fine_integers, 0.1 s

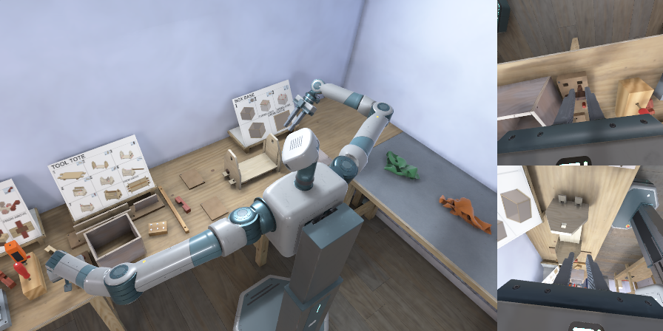R 552 -371 1183, 3 64 -77, -100 5 -1, 30. L 472 832 957, 34 -1 -94, 3 100 0, 25. Base. Camera -495 649 2342, 57 -41 -71, -57 -82 3
55185,-37073,118259,-17696,18496,6381,3000,47197,83198,95708,422,27906,-109,2480,0,0,0

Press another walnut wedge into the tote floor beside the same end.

55224,-37067,118249,-17684,18488,6399,3000,47343,81977,102868,2293,28079,-264,0,-10,-10,1
